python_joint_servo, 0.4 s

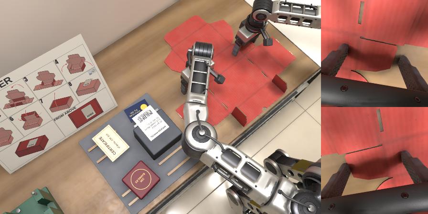R joints 88 22 -93 62 92 -84 37, 565 -137 15, 0 4 -100, -5 100 4, 91. L joints 89 21 -95 66 91 -85 48, 550 121 15, 0 1 -100, -4 100 1, 90. Torso joints 382. Camera 201 541 1059, 31 -23 -92, -59 -81 1
right.servo_j([1.534, 0.386, -1.623, 1.087, 1.600, -1.469, 0.649])
right.gripper.move(0.091)
left.servo_j([1.554, 0.363, -1.657, 1.157, 1.585, -1.487, 0.835])
left.gripper.move(0.090)
torso.move(0.382)

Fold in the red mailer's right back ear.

right.servo_j([1.540, 0.399, -1.596, 1.097, 1.625, -1.470, 0.642])
right.gripper.move(0.089)
left.servo_j([1.548, 0.352, -1.666, 1.147, 1.578, -1.484, 0.838])
left.gripper.move(0.091)
